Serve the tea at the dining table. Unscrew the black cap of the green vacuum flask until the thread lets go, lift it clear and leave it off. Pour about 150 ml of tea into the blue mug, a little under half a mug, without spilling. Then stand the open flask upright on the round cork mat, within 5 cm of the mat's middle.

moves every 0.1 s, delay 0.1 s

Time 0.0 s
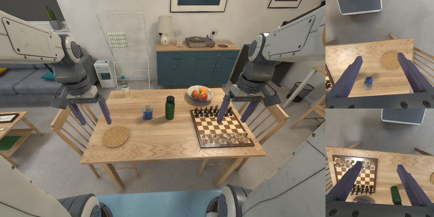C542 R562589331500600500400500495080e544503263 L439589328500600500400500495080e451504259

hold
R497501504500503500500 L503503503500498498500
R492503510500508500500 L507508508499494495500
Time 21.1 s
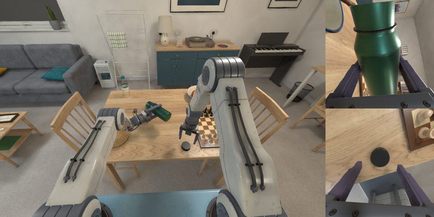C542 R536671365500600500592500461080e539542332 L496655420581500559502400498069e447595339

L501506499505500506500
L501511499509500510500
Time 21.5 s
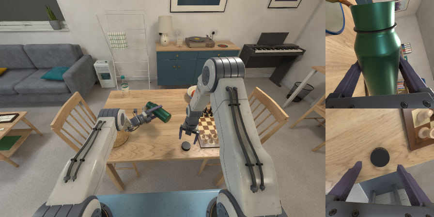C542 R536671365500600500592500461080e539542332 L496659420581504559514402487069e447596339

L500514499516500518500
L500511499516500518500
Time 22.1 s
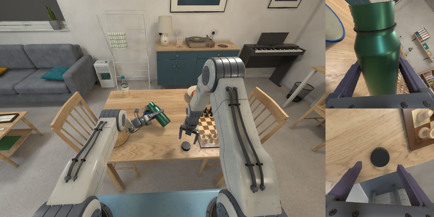C542 R536671365500600500592500461080e539542332 L497664419579511561538414466069e448597339

hold
hold
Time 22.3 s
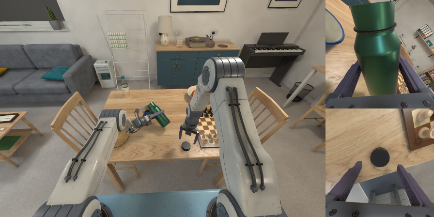C542 R536671365500600500592500461080e539542332 L497664419578511561541417463069e448597339

hold
hold
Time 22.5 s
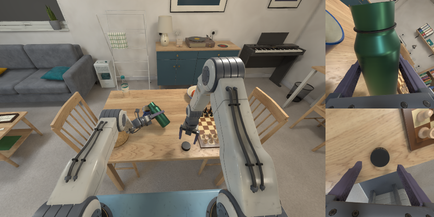C542 R536671365500600500592500461080e539542332 L497665419578511561541417463069e448597339

hold
hold
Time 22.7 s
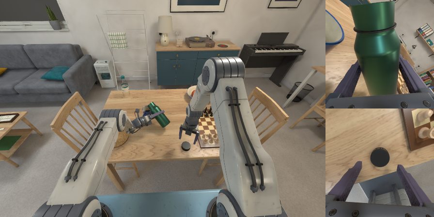C542 R536671365500600500592500461080e539542332 L497665419578511561541417463069e448597339

hold
L500499500500500501500
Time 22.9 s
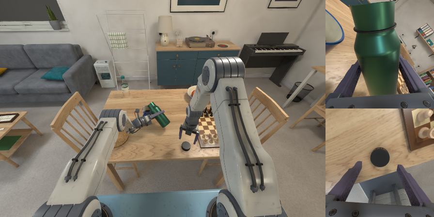C542 R536671365500600500592500461080e539542332 L497665419578511561541417463069e448597339

hold
hold
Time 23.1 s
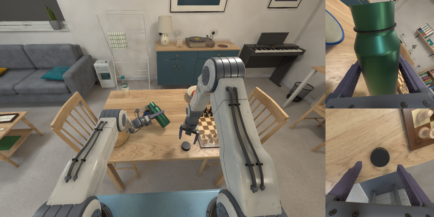C542 R536671365500600500592500461080e539542332 L497665419578512561542417463069e448596339

hold
hold
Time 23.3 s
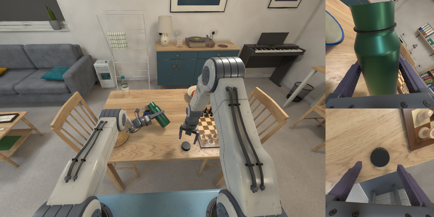C542 R536671365500600500592500461080e539542332 L497665419578512561542417463069e448596339

hold
hold
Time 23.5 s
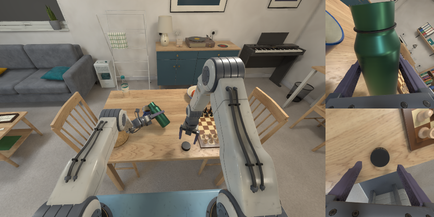C542 R536671365500600500592500461080e539542332 L497665419578512561542417463069e448596339

hold
hold
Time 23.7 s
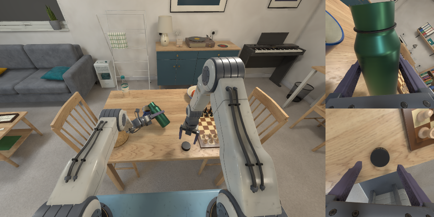C542 R536671365500600500592500461080e539542332 L497665419578512561542417463069e448596339

hold
L500498500501500501500
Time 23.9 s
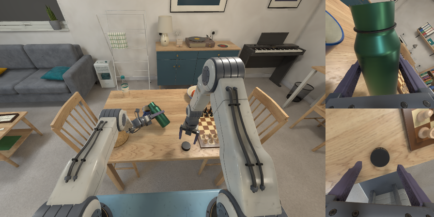C542 R536671365500600500592500461080e539542332 L497665419578512561542417463069e448596339

L499497500504500504500
L496490499508500508500
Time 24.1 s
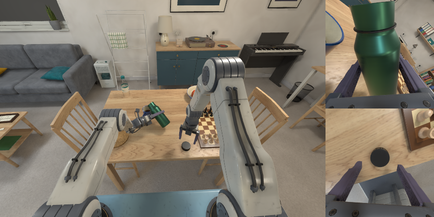C542 R536671365500600500592500461080e539542332 L497664419578512561543419461069e448596339

L492481498511500512500
L485472496513499515500
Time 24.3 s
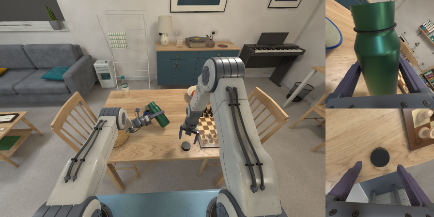C542 R536671365500600500592500461080e539542332 L496662419577514562548424457069e448592339

L478469493514499516500
L470470490515499516500
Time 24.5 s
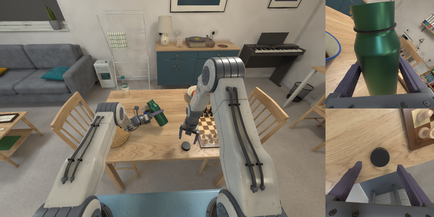C542 R536671365500600500592500461080e539542332 L492657418575516564556433451069e447584340

L464473487515499517500
L459477485515498517500
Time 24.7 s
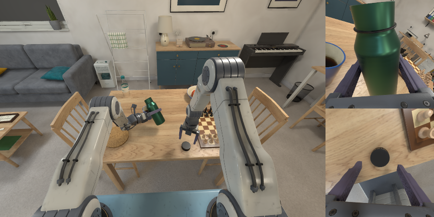C542 R536671365500600500592500461080e539542332 L487653416573517566562443446069e443577339

L455480484515498517500
L452484483515498517500
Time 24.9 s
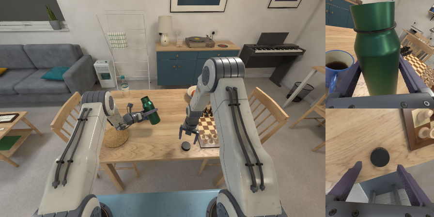C542 R536671365500600500592500461080e539542332 L479649414570519569568455443069e439571337

L449486482515498517500
L446488481514497517500
